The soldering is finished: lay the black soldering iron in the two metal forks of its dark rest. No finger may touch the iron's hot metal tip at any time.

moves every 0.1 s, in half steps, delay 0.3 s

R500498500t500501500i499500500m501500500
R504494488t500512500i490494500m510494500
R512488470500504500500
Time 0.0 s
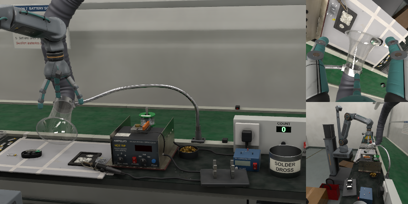C516 R410624695500600500404500527142t500418647i571541647m429541647e369542631

R523486448502514499500t500511499i491495499m509495499
R532486434503528501500t500507499i491495499m509495499
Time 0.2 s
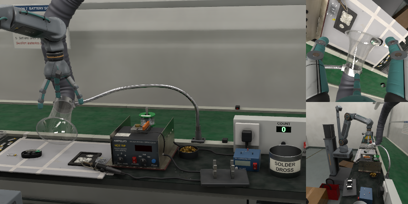C516 R410623695500600500404500527142t500419647i570541647m430541647e369542631

R537490430503542501500t500506500i490495500m510495500
R538496433503550501500t500505500i490494500m510494500
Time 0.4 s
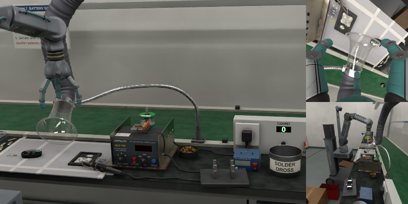C516 R411623692500600500404500528126t500429647i561535647m439535647e368542629

R540502439503554501500t500506500i489494500m511494500
R543506440504554500500t500507500i490494500m510494500
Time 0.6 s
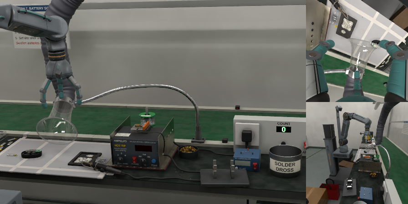C516 R414622687500600501406500535116t500433646i557533646m443533646e368541626

R546508441504554500500t500508500i490494500m510494500
R546512441503554501500t500508500i490494500m510494500
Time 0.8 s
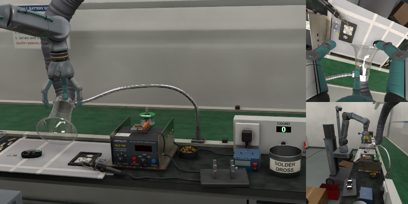C516 R417621682500600502412499548105t500437647i551530647m449530647e367540623

R547516440503554501500t500508500i490494500m510494500
R550520442503554501500t500509500i490494500m510494500
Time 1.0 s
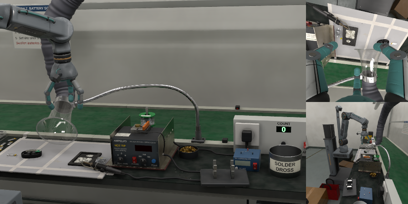C516 R420622678500600503418498558095t500440646i546527647m454527647e368540621

R552524441503554503500t500510500i490494500m510494500
R554526442503554503500t500512500i490494500m510494500
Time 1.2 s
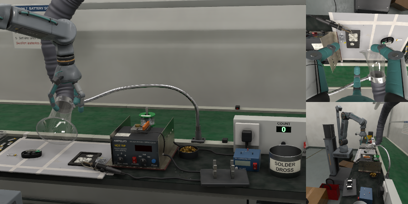C516 R424623672500600504431497572080t500446647i539523647m461523647e368540619

R555530444503554503500t500512500i496497500m504497500
R553532445503554503500t500512500i496497500m504497500
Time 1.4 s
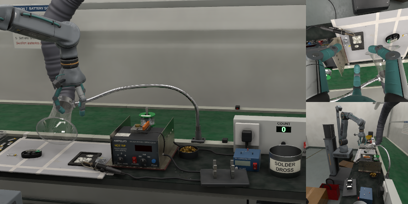C516 R428625668500600505443496582068t500451647i533519647m467519647e369540618

R554534446503554503500t500512500i496498500m504498500
R553536449503554503500t500503499i494497498m506497498
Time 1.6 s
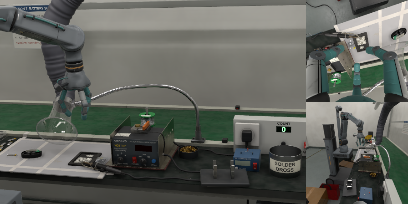C516 R432626664500600506452494588058t500456647i529517647m471517647e370540617

R554538451504554505500t500511496i481490492m519490492
R553540453504554505500t500505499i494497498m506497498
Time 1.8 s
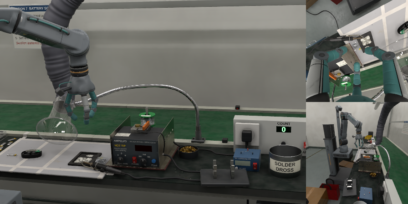C516 R437630659500600508470493595047t500466647i526515647m474515647e373540617

R551542454504554505500t500513496i487493494m513493494
R548546459504556505500t500498502i505503503m495503503
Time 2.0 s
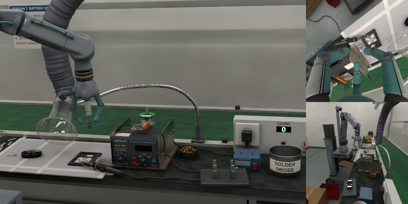C516 R441633655500600509484491598039t500469646i523513646m477513646e375541616

R545548463504554505500i509505504m491505504
R542548466504554505500t500494503
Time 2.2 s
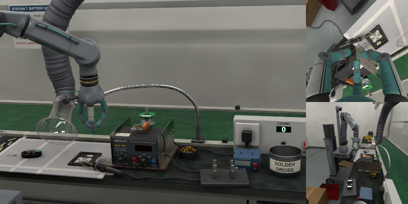C516 R445635652500600510496490599022t500475644i514508642m486508642e379542616

R542550470504554505500
R539552474504554505500
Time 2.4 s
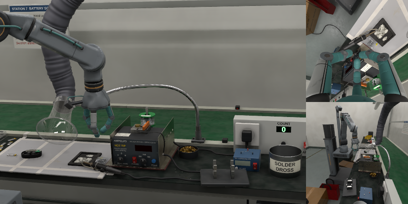C516 R449639648500599511511489599017t500479643i512507642m488507642e383543616

R537560479502552506500
R534568482502546506500
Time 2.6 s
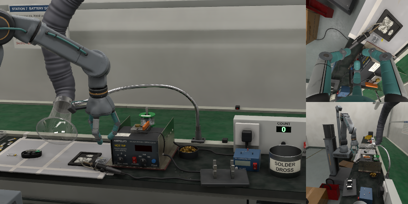C516 R453644645500599513530488595035t500473646i521513646m479512646e386544616

R530568488502534506500i501500500
R524560495
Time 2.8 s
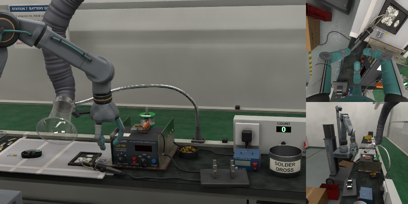C516 R456648643500599514544488589037t500473646i522513646m478513646e390546615

R514542499m499500500
R507524502
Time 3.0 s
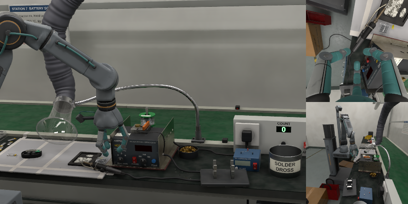C516 R459652642500599514553488584037t500473646i523513646m477513646e394548616

hold
hold
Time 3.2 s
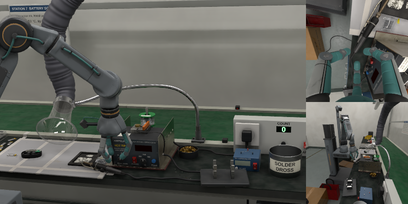C516 R461659641500599515560488579038t500473646i523513646m477513646e399550616

hold
hold
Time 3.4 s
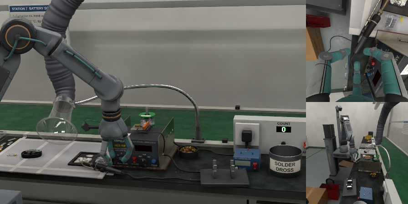C516 R462661641500599515560488579038t500473646i523513646m477513646e401551616

hold
hold
R498496501
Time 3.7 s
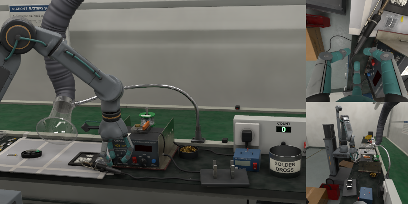C516 R462661642500599515560488579038t500473646i523513646m477513646e401551616

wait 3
R501502502
R503520507503500503500
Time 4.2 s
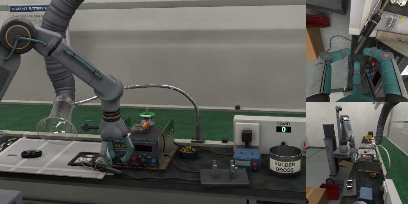C516 R462661642500599515560488579038t500473646i523513646m477513646e401551616

R507538517507500506500
R507552519507498508500
R505552519
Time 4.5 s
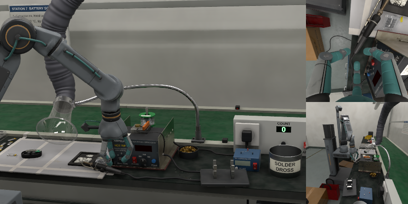C516 R462661642500599515560488579038t500473646i523513646m477513646e401551617

R503546514
R500536511503500501500
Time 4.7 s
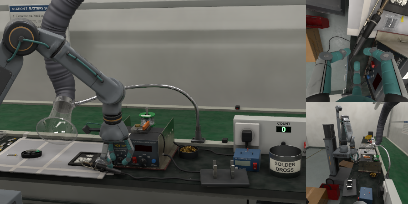C516 R462664643498599517560488579038t500473646i523513646m477513646e403553617

R498522505
hold
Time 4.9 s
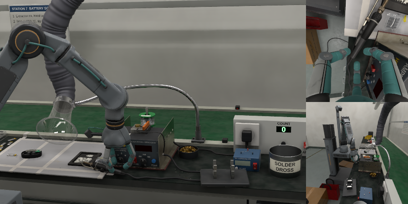C516 R463669645496598518560488579038t500473646i523513646m477513646e406555618

hold
hold
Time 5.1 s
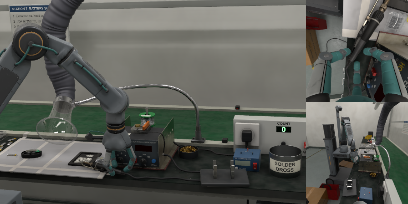C516 R463671645496598519560488579038t500473646i523513646m477513646e409557619

hold
Rt500512501i495497500m505497500
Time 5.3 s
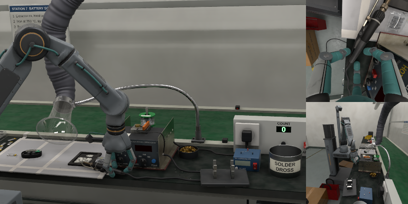C516 R463672646496598519560487579038t500473646i523513646m477513646e409557619

Rt500513500
Rt500515499
Rt500518495
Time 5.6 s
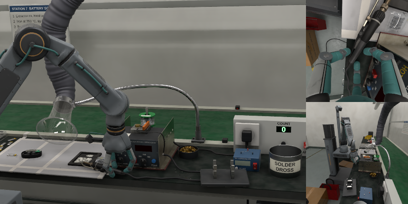C516 R463672646496598519560487579038t500473646i523513646m477513646e409557619

Rt500518494i498498500
Rt500519493i497496499m501499500
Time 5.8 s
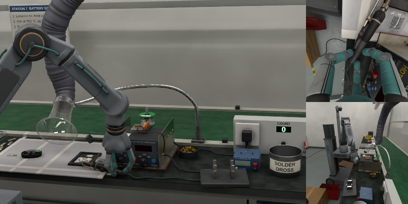C516 R462672646496598519560487579026t500483647i520511647m480511647e409557619

Rt500520491i496491498m502496499
Rt500520490i495485497m503493499
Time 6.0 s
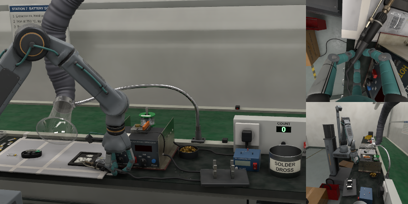C516 R462672646496598519560487579023t500487647i519513647m481511647e409557619

Ri494480495m503489498
Ri491479493m504485497
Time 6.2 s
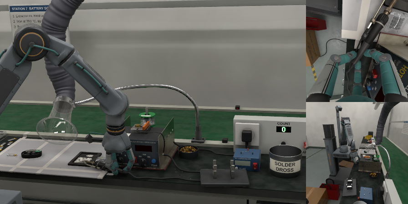C516 R462672646496598519560487579023t500491647i519517648m481514647e409557619

hold
hold
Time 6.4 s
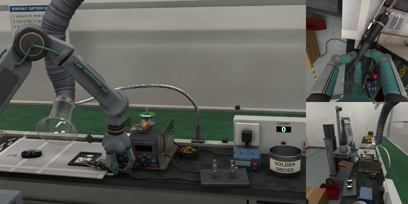C516 R462672645496598519560487579022t500492647i519517648m481515647e409557619

Ri500493498m501497498
Ri499490497m502496497
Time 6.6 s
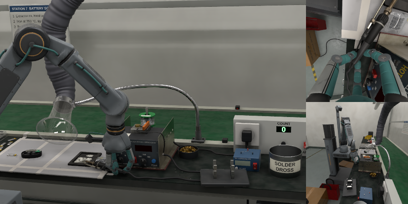C516 R462672646496598519560487579021t500492648i519516648m481513648e409557619

Ri499485495m502495496
Ri496482494m502490495
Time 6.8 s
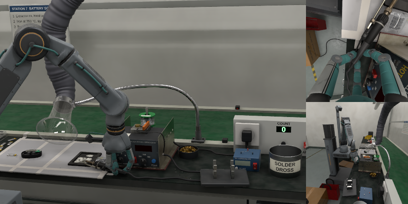C516 R462672646496598519560487579021t500491648i518515648m481512648e409557619

Ri493480493m503486495
Ri492480494m503483496
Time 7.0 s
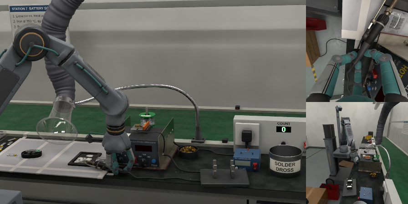C516 R462672646496598519560487579022t500493647i519517647m481515647e409557619

hold
hold
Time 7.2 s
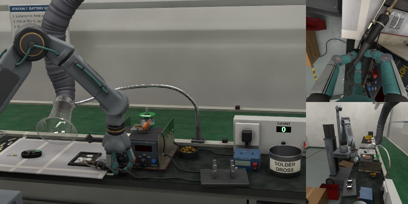C516 R462672646496598519560487579022t500493647i519517647m481514646e409557619

hold
hold
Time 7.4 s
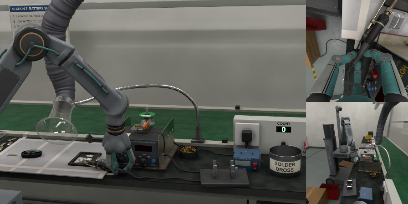C516 R462672646496598519560487579021t500491648i519515646m481513646e409557619

hold
R507486484501500504500
R513472467506500510500
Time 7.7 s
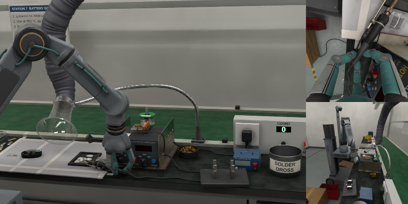C516 R462672646496598519560487579021t500491648i518515646m481512646e409557619

R526452451513500523500
R536436445522500534500
R548424449527500541500
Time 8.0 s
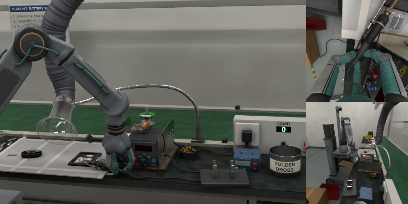C516 R462672645495598519560487579021t500491648i518515646m481512646e409557619

R558418456528502545500
R563420469527512541500
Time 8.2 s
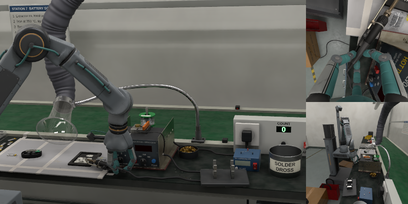C516 R464669642491597522560488579021t500490648i518515647m481510646e411558616

R565426481524526534500
R562436493520540524500
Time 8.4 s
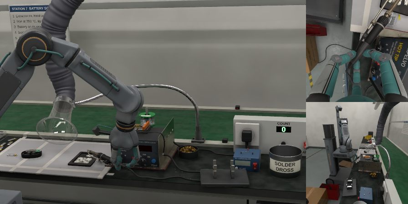C516 R467663638480594528562490578021t500490648i518515647m481510646e415561612

R556446501515550516500
R552456507508556510500
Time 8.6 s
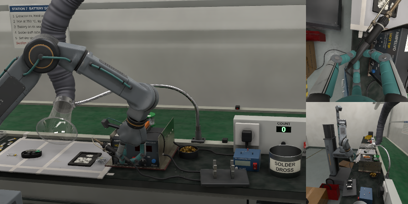C516 R472657635470589535564492576021t500490649i518515647m481509646e421566608

R551462510504560505500
R549468511501562502500
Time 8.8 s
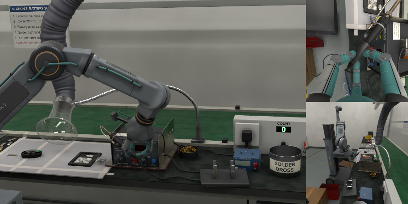C516 R477651634467584543572493569021t500490649i518515647m481509646e424570605

R547472509498562501500
R545476510496562500500
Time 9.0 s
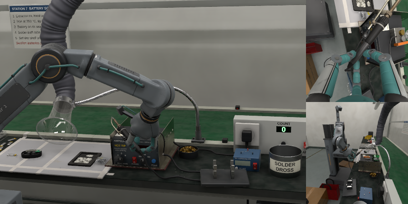C516 R480648634469582549579494561021t500490649i518515647m481509646e425570604

R546478512493560498500
R546480512491560499500
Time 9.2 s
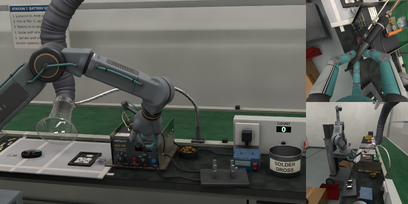C516 R484645636476581554588495547021t500490649i518515647m481509646e424569603

R545482510491560499500
R544486508489560500500
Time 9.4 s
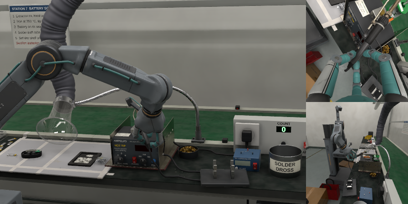C516 R489644636486581556595495531021t500490649i518515647m481509646e422567602

R543488506487560501500
R545490506488560503500
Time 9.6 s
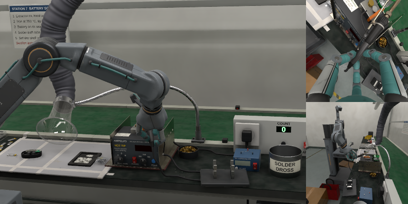C516 R494642637497583555599496511021t500490649i518515647m481509646e420565603

R545492504487560505500
R546494503487560505500
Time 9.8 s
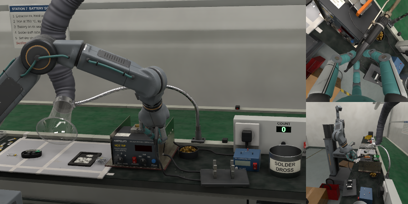C516 R497641638506585553600497494021t500490648i518515647m481509646e419564604

R546496501487560505500
R545498499488560507500
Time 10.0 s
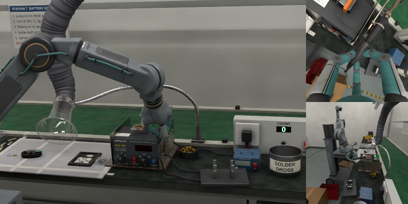C516 R501640638514587548598497478021t500490648i518515647m481509646e417563606

R544500498488560509500
R543504494489560511500
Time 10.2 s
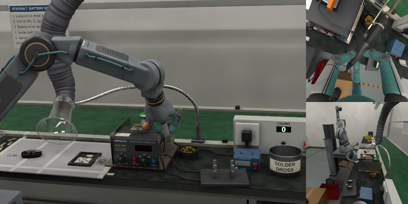C516 R504640638518588544594497466021t500490648i518515647m481509646e417563608

R542506492491560510500
R541510488491560510500
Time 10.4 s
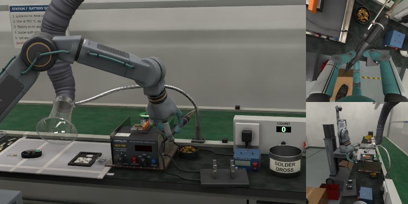C516 R509640638524591535585498448021t500490648i518515647m481509646e418563610

R542510486494560511500
R540514482494560511500
